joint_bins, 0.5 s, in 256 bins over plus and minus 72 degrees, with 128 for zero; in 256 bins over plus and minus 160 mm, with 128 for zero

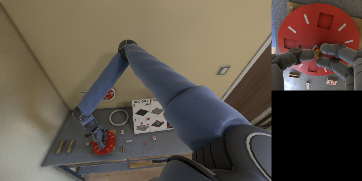R joints 97 8 -129 113 -59 -3 -153, 553 -1 43, -6 -12 -99, 96 -28 -2, 6, tips 0 -16 158, 15 16 159, -15 9 159. Torso joints 794. Base. Camera 132 -45 840, 67 -38 -63, -49 -87 0

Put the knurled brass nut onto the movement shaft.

128 128 128 127 128 128 128 15 128 125 128 128 132 129 128 129 128 128 128 128 128
